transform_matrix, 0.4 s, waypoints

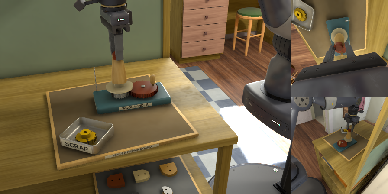R 599 -124 170, 0 0 -100, -2 -100 0, 35. Base. Camera 846 663 499, -34 -80 -50, -92 40 -2
matrix: 1.000 -0.022 -0.001 0.599 -0.022 -1.000 0.002 -0.124 -0.001 -0.002 -1.000 0.170; gripper: 0.035
base: 0.000 0.000 0.000

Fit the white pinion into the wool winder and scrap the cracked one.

matrix: 0.972 0.235 -0.004 0.599 0.235 -0.972 0.002 -0.124 -0.003 -0.002 -1.000 0.170
